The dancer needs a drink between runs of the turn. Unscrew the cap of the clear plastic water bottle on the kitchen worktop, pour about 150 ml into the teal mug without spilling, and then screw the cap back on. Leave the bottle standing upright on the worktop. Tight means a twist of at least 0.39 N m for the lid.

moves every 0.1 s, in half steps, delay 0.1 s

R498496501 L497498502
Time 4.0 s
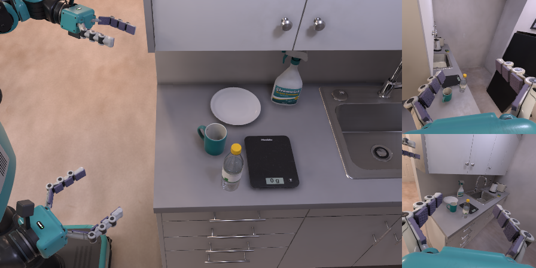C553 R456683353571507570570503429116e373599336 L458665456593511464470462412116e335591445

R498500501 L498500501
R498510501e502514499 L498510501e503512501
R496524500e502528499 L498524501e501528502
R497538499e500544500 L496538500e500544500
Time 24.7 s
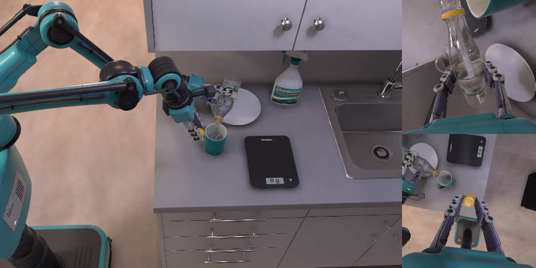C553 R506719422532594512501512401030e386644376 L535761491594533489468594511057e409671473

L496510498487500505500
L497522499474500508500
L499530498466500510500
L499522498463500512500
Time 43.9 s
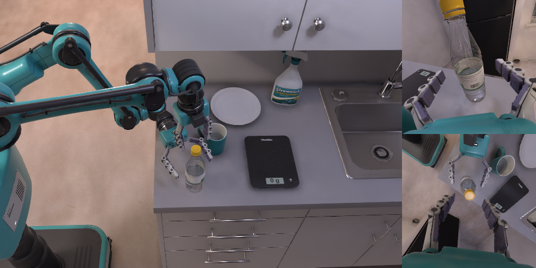C553 R503726420510599504588489546080e396651379 L504768423553518417416500446116e417680465

R456448484512500468500 L445448582518500511500
R472468488507500480500 L448446578521500513500
R487484494504500491500 L458456560519500512500
L473468541512500509500
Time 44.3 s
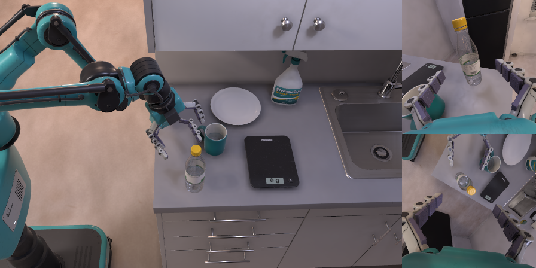C553 R495716418531594511583467545116e377638372 L495760437552528419416500446116e407667471

L485482518
hold
hold
hold
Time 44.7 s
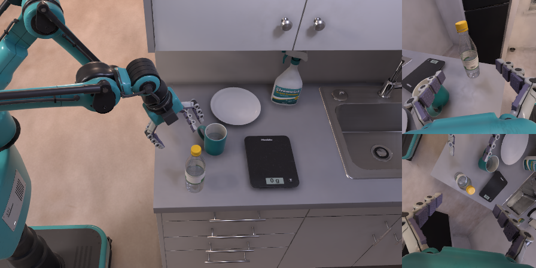C553 R495716417532594512583466544116e376638371 L492757443550534421416500446116e402661472

hold
hold
L499496498
hold
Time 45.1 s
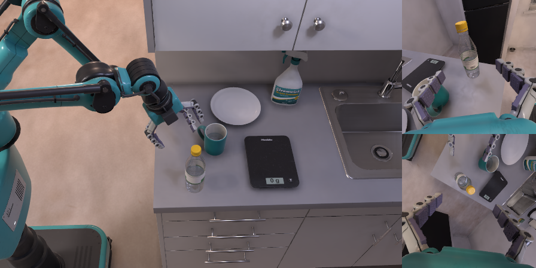C553 R495716418532594512583466544116e375638371 L492757443550534421416500446116e402661472

hold
hold
hold
hold
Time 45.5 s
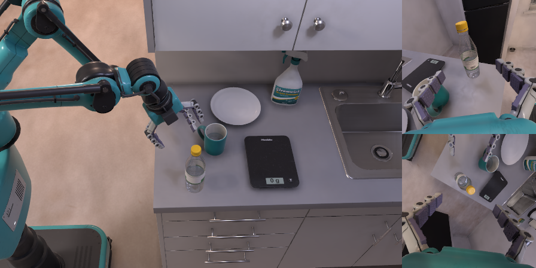C553 R495716418532594512583466544116e375638371 L492757443550534420416500446116e402661472

hold
hold
hold
hold
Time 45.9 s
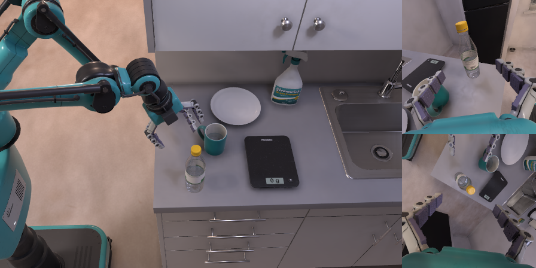C553 R495716417532594512583466544116e375638371 L492757443550534420416500446116e402661472

hold
hold
hold
hold
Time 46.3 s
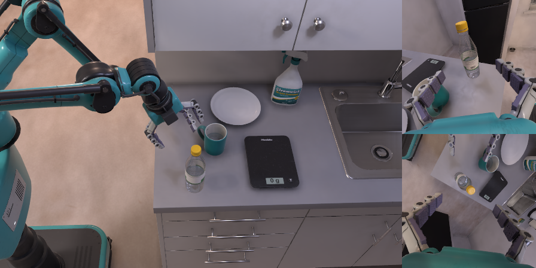C553 R495716417532594512583466544116e375638371 L492757443550534420416500446116e402661472

done
